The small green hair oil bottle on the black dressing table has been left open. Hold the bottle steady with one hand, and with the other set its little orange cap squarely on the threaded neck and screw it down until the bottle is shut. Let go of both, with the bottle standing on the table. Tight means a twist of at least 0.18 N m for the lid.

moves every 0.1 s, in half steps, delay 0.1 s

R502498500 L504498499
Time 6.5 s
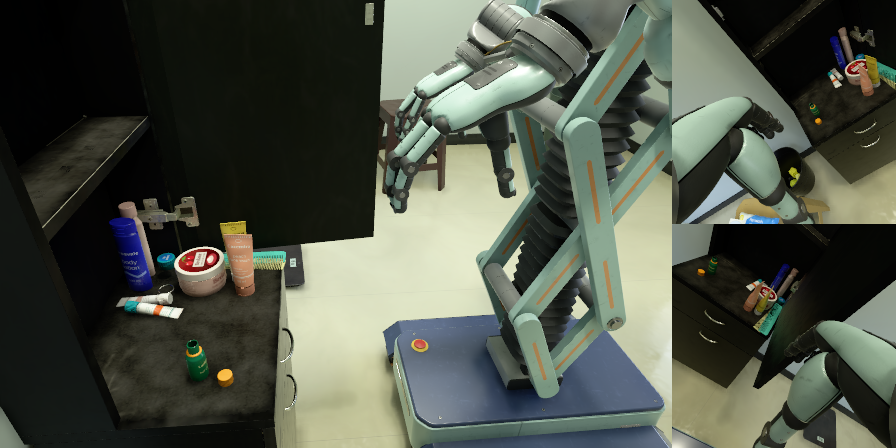C531 R546569451501600499400501493096t515488623i521606624m504606625r487607622e608545525 L529547350500600500600500508096t515512623i521394624m504394625r487393622e634522337

hold
Li501500500r500511501
Li502500500m501500500r500542494
Li502500500m502500500r502564467
Lr503551448
Lr502524455
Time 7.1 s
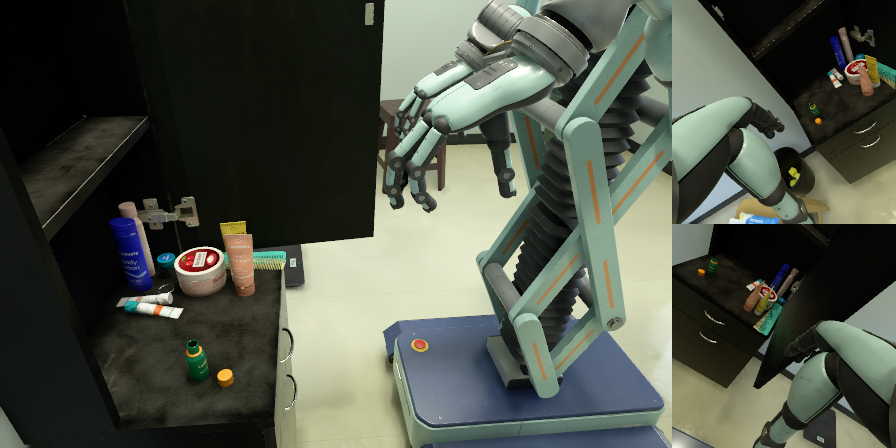C531 R546569451501600499400501493096t515488623i521606624m504606625r487607622e608545525 L529547350500600500600500508096t515512623i523395624m505394625r488437614e634522337

Lr501503476
Lr500500492
Li501502501r500499496
R503500495496498503500t500503501i500497501m500496500r500496500 L486498502t500496501i501507501m500504500r500500498
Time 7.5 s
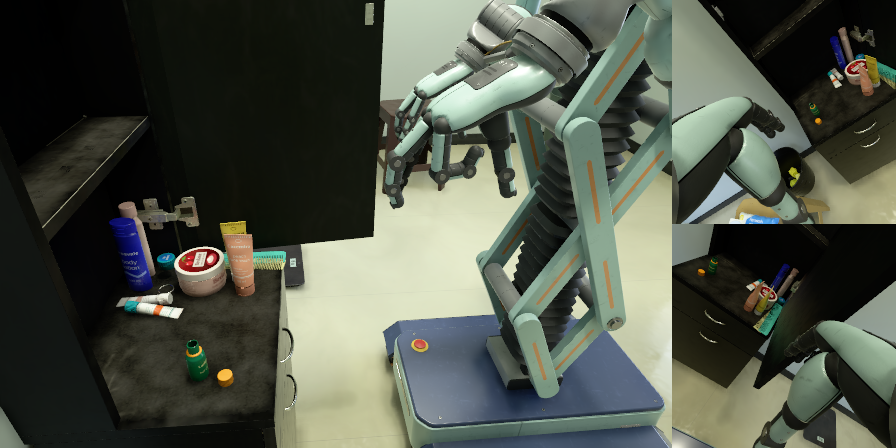C531 R546569451501600499400501493096t515488623i521606624m504606625r487607622e608545525 L529547350500600500600500508096t515512623i523394624m506394625r490460568e634522337

R502502489489494506500t500507501i500493501m500493500r500493500 L461498507500498500500t500493501i500510501m500507500
R499504482483490509500t500510501i500490501m500490500r500490500 L435498510500494500500t500490501i500511500m500510500
R496506476478486512500t500511500i500490500m500489500r500490500 L417496513500492500500t500490501i500510500m500511500
R495508472474484513500t500511500i500490500m500489500r500489500 L405496515500494500500t500490500i500510500m500511500
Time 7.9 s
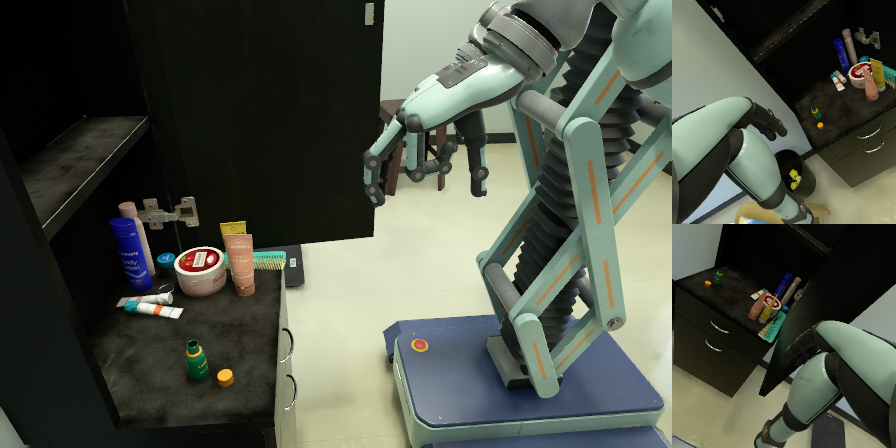C531 R545570448497600492401496489089t515495624i521598626m504599625r488600622e609545527 L521547351500600500599500510087t515505624i524405626m506401625r490460566e624524337

R497508472472484515500t500511500i500490500m500489500r500489500 L397496516498494500500t500489500i500511500m500511500
R499506472472484515500t500505500i500497500m500499500r500494500 L395494517498492502500t500489500i500511500m500511500
R501504471470484513500t500515500i500492500m500496500r500496500 L395494517500492502500t500489500i500504500m500511500
R503498473470484513500t500502500i500499500 L395494517500492502500t500491500i500504500m500505500
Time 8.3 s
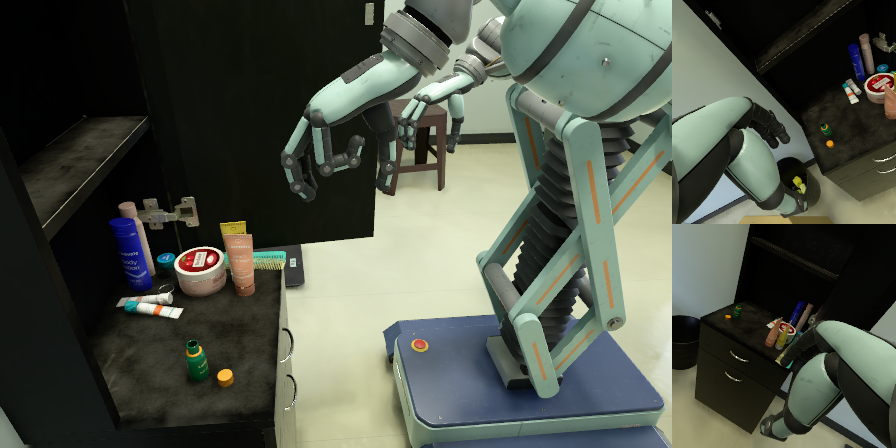C531 R544571441489595472404483479065t515507624i521587626m504587625r488587622e611543535 L499547354501600499599500516060t515492625i524419626m506415625r490460566e601526342

R508490476472482513500t500505500i500497500m500497500 L395494517500492502500t500497500i500503500m500505500
R512484478472482511500t500495500i500501500m500498500 L395494517500492502500t500497500
R515484479470482512500t500497500 L397496516498492502500t500497500i500503500m500503500
R517480481469482510500 L405496517498494502500t501487498i499507499m500507498r500499498
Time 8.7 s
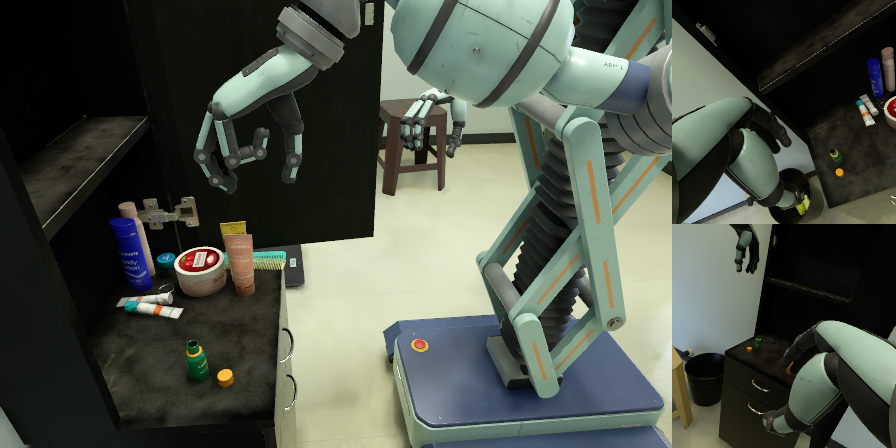C531 R545569435486586451409469472058t515512624i521584626m504585625r488585622e612541541 L475546357501600500598499522047t515485625i524423626m506422625r490460566e578523351

R519474482471482507500 L417496515500494502500t500499500i500501500m501501500r500500501
R522466486471480507500 L431496512500494502500i500498500m501498500r500500501
R524462488471480507500 L449496509t499506501
R527456491470480503500 L470498505500498502500
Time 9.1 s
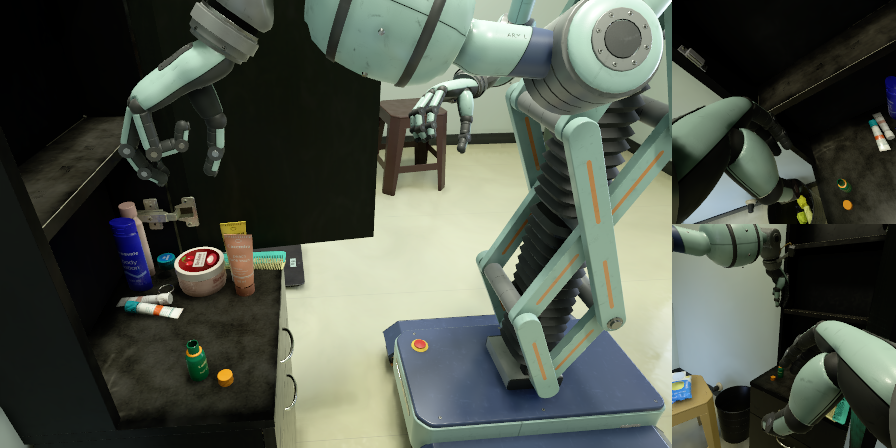C531 R548563430489572431416456468060t515510624i521584626m504585625r488585622e612539546 L456546360501600500596499526040t515480624i523425625m506425625r490460566e562515360

R529448493470478501500
R528438495473478497500 L504498499
R528428495474476492500
R525418493478476488500
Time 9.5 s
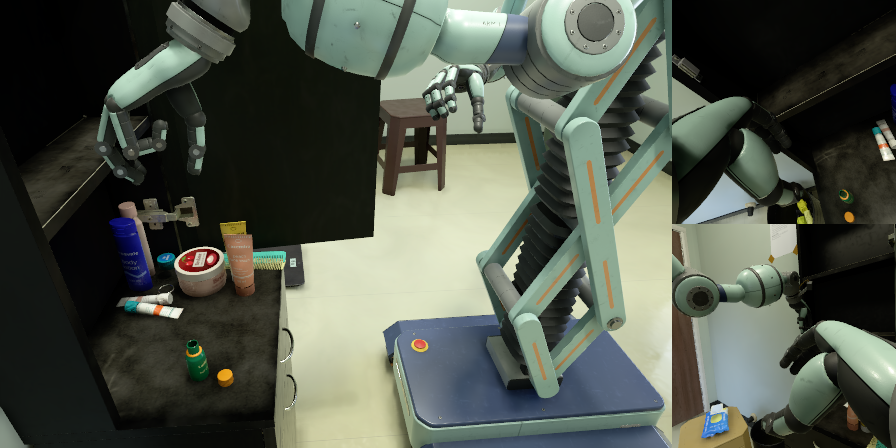C531 R554551428500555417421449466060t515510624i521584626m504585625r488585622e608536552 L452546361501600500596500527045t515483625i524423625m507423625r490460566e558513363

R519410495481478483500
R513412492486480480500
R508420490493484481500e394462511
R505434491495488483500
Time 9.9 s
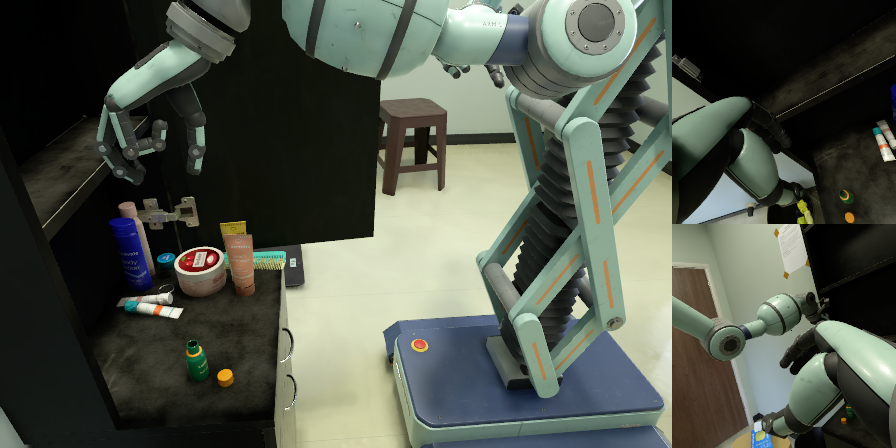C531 R558532427520542411421453460060t515510624i521584626m504585625r488585622e592530558 L451546361500600500596500527045t515483625i524423625m507423625r490460566e558513362

R503450491498492486500
R503470495498494490500 L504498501
R504486497
hold
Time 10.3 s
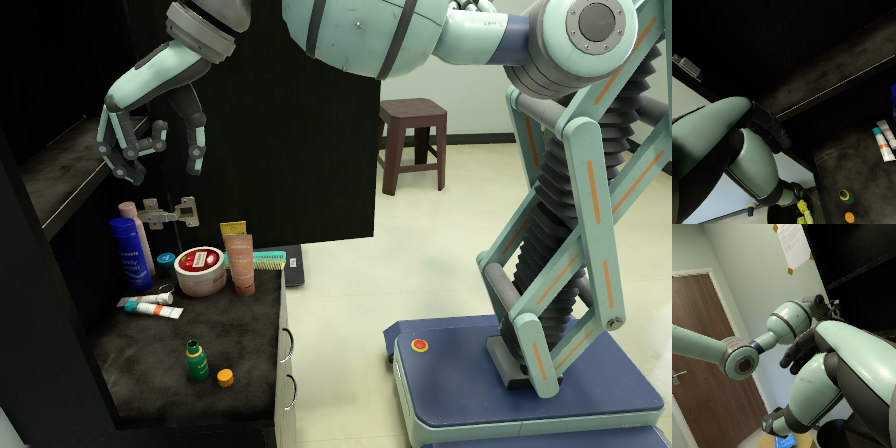C531 R559521425530537412420460456060t515510624i521584626m504585625r488585622e580525558 L451546361500600500596500527045t515483625i524423625m507423625r490460566e558513363

hold
hold
hold
hold
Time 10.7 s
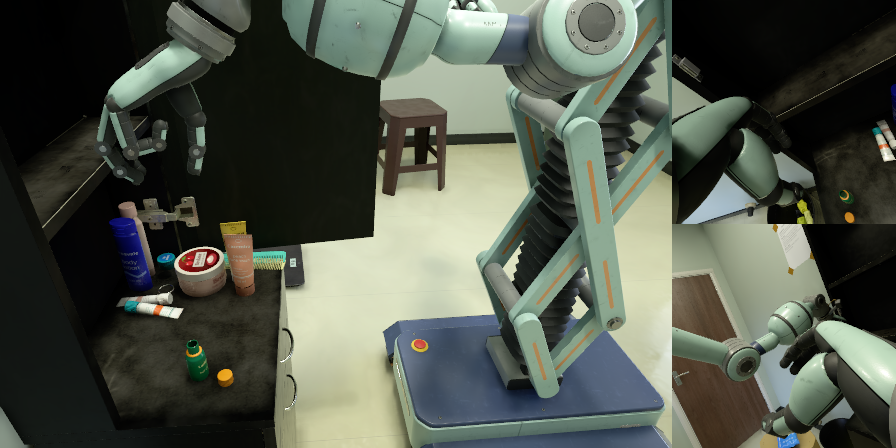C531 R559521425531536412420460456060t515510624i521584626m504585625r488585622e579525558 L451546361500600500596500527045t515483625i524423625m507423625r490460566e558513363

R506500501 L506496501
hold
hold
hold
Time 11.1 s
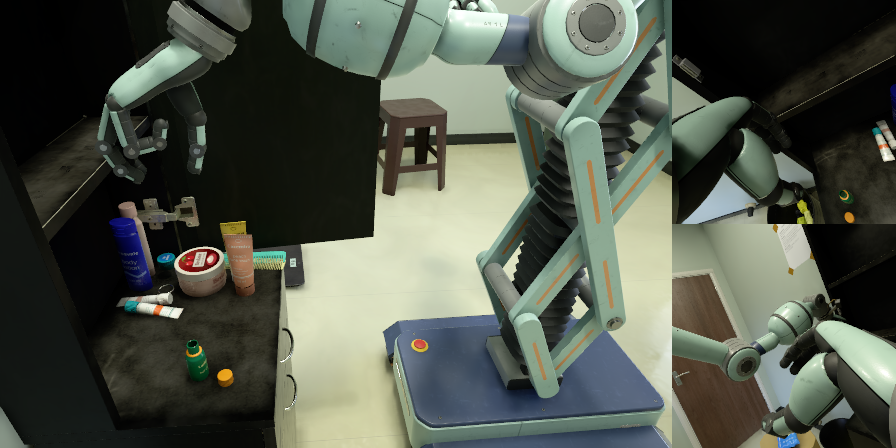C531 R559521425531536412420460456060t515510624i521584626m504585625r488585622e580525558 L452545361500600500596500527045t515483625i524423625m507423625r490460566e558513362

hold
R504506499e479500498 L504504499e482492511
R504514499e479508498 L504514499e482502511
R504526499e481520497 L504524501e480514514
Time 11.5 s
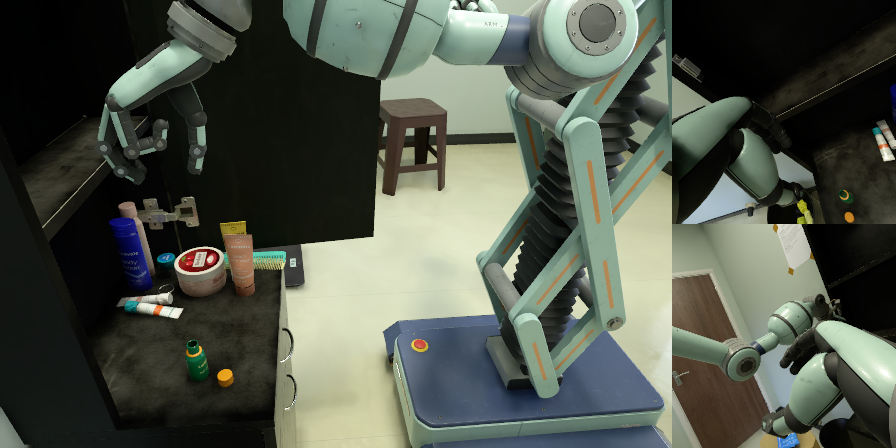C531 R559521425530536412420460456060t515510624i521584626m504585625r488585622e579526558 L452546361500600500596500527045t515483625i524423625m507423625r490460566e558514362

R502534500e481530497 L504532501e480522514
R502544500e483536497 L504542501e482528511
R504550499e486538499 L504548499e482532513
R504548499e486536499 L504546499e482530513
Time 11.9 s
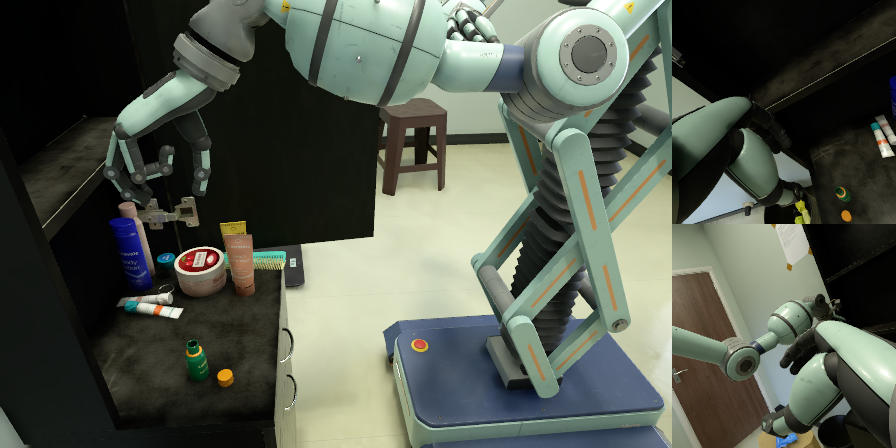C531 R559529425530536412420460456060t515510624i521584626m504585625r488585622e580533558 L452554361500600500596500527045t515483625i524423625m507423625r490460566e558521362

R504542499e484536499 L504540501e482528513
R504538501e482534499 L504536501e482526511
R504540501e482534499 L504538501e482528511
R502538500e481534497 L504536499e482528511
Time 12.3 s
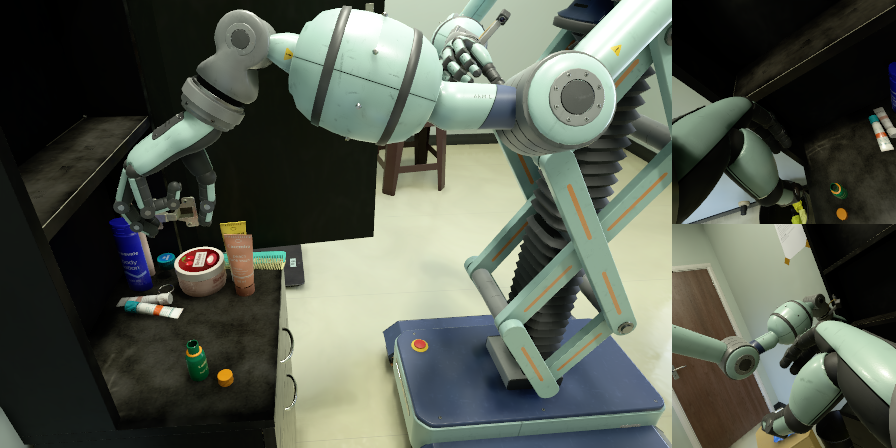C531 R559539425531536412420460456060t515510624i521584626m504585625r488585622e580542558 L452564361500600500596500527045t515483625i524423625m507423625r490460566e558530363

R502538500e483534497 L504536499e482528513
R504538499e483534497 L502536502e482526511
R504542499e484536499 L502540502e482528511
R504542499e484536499 L504540499e482530511
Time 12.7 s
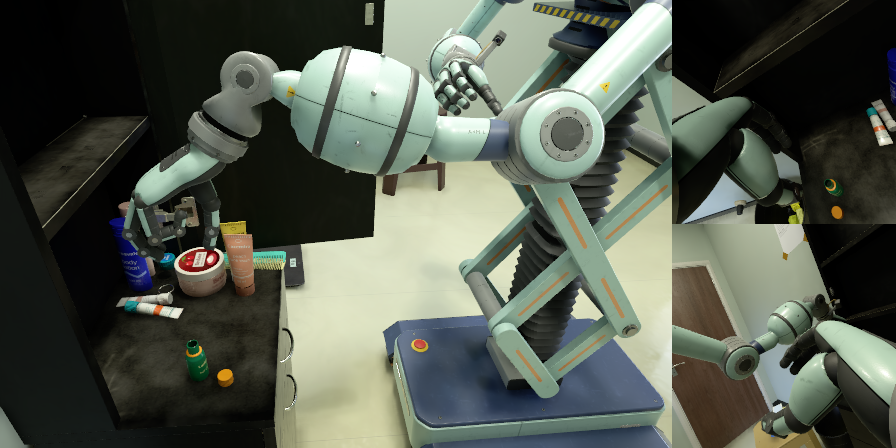C531 R559548425530536412420460456060t515510624i521584626m504585625r488585622e580551558 L452573361500600500596500527045t515483625i524423625m507423625r490460566e558539363

R504540501e484534499 L504538499e484530511
R504538501e484534499 L504536501e484528511
R502540500e483534497 L504536501e484528511
R502540500e483536497 L504538499e484528511
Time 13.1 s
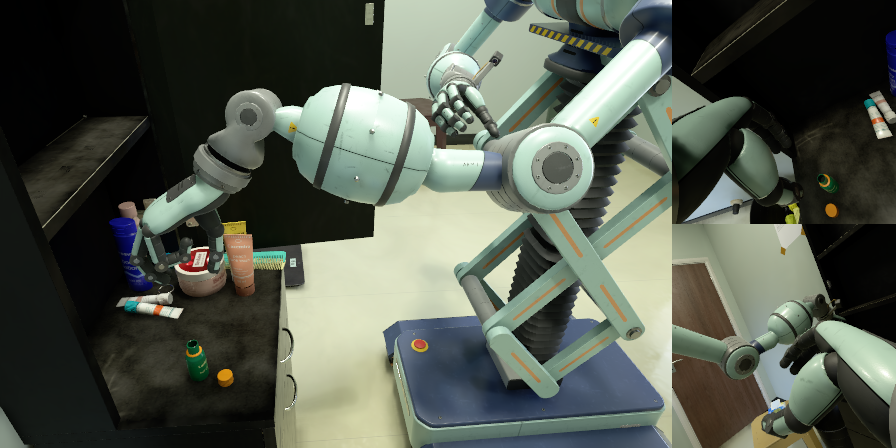C531 R559557425531536412420460456060t515510624i521584626m504585625r488585622e580560558 L452582361500600500596500527045t515483625i524423625m507423625r490460566e558548363

R504540499e486536499 L504538499e484530511
R504540499e486536499 L502538500e484530511
R504542499e486536499 L502540502e484530513
R502540500e486534499 L504540501e484530511
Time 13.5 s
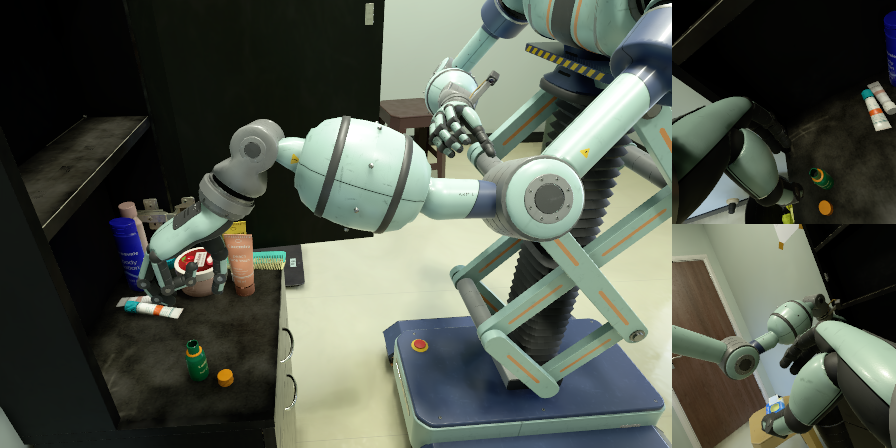C531 R559566425530536412420460456060t515510624i521584626m504585625r488585622e580569558 L452591361500600500596500527045t515483625i524423625m507423625r490460566e558557363

R502538502e486534499 L504536501e486528511
R504530501e482532499 L504528499e483528509
R504522499e479526498 L504518499e483520509
Re483510497 L502508500
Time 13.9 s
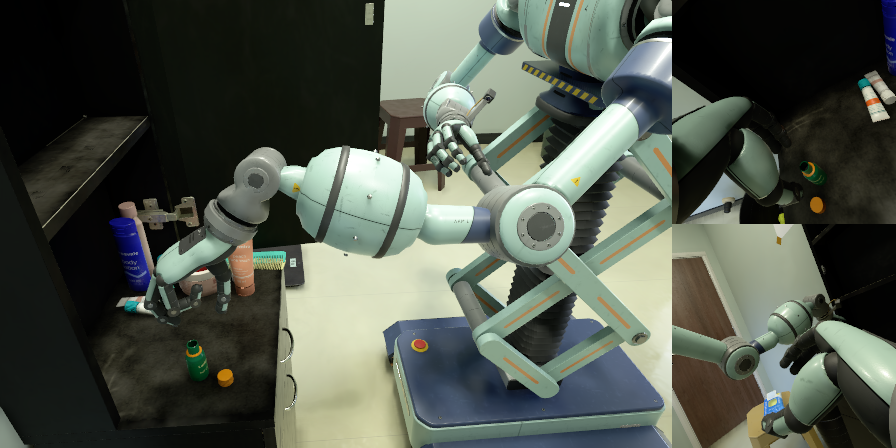C531 R559574425530536412420460456060t515510624i521584626m504585625r488585622e579578558 L452599361500600500596500527045t515483625i524423625m507423625r490460566e558566363

L502500502
hold
hold
hold
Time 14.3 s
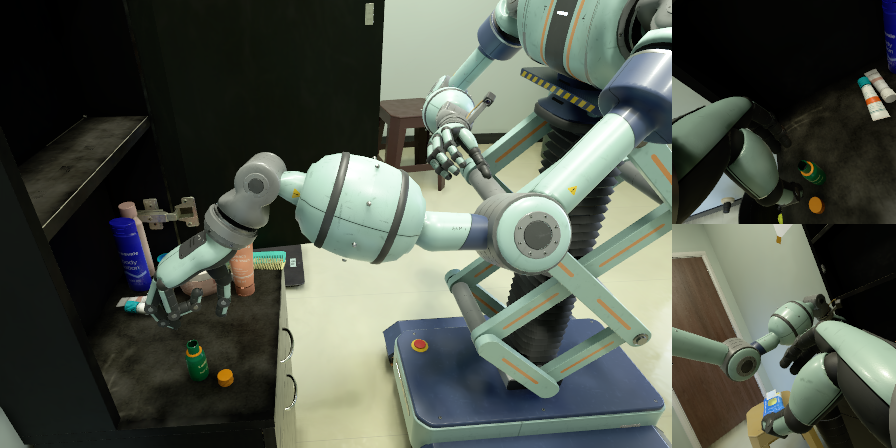C531 R559575425530536412420460456060t515510624i521584626m504585625r488585622e579580558 L452600361500600500596500527045t515483625i524423625m507423625r490460566e558568363

L502502500t500498500
L493514497t500494500i500504500m500503500
L483526495t500493500i500505500m500505500
L483536495i500505500
